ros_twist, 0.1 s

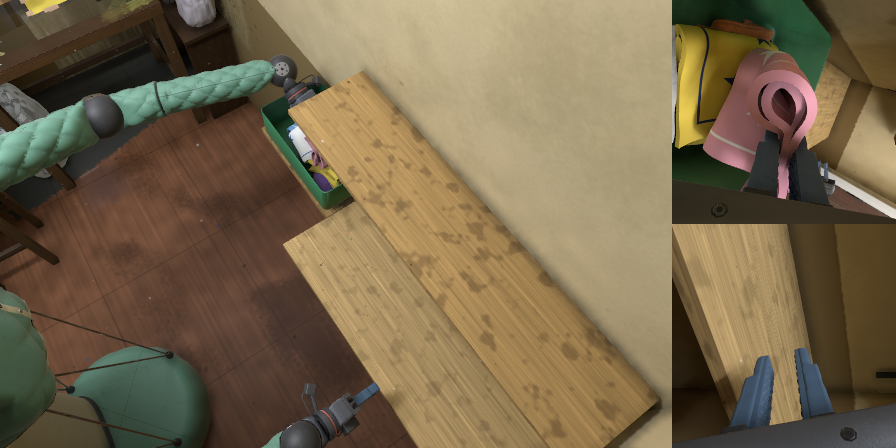R 728 -470 865, 95 4 -31, 31 1 95, 20. L 1015 181 934, 12 -83 -54, 8 -54 84, 10. Base. Camera 595 -554 2079, 23 37 -90, 84 -55 -2

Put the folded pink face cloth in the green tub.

right_twist: {linear: {x: 0.000, y: 0.000, z: 0.000}, angular: {x: 0.00, y: 0.00, z: 0.00}}
right_gripper: {position: 0.020}
left_twist: {linear: {x: -0.004, y: -0.004, z: -0.041}, angular: {x: 0.00, y: 0.00, z: 0.00}}
left_gripper: {position: 0.000}
cmd_vel: {linear: {x: 0.000, y: 0.000}, angular: {z: 0.00}}
